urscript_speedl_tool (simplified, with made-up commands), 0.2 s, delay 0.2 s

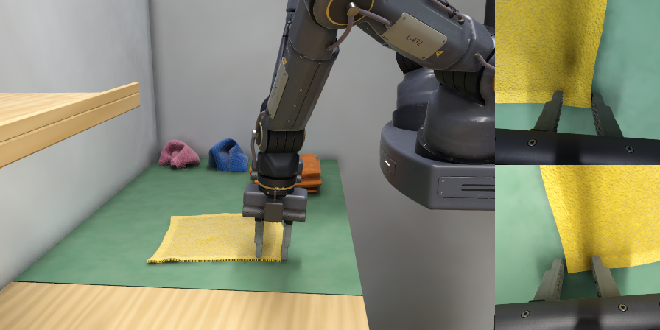R 53 395 1118, -7 100 -4, -99 -7 10, 35. L 37 395 895, -7 100 6, 99 7 -11, 36. Base. Camera 1192, 0 25 97, 100 2 0

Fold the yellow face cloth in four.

right: speedl(in_tool([-0.001, 0.000, 0.010, 0.00, 0.00, 0.00]), a=5)
right: rq_move(175)
left: speedl(in_tool([0.001, -0.001, 0.010, 0.00, 0.00, 0.00]), a=5)
left: rq_move(171)
set_base([0.000, 0.000, 0.00])
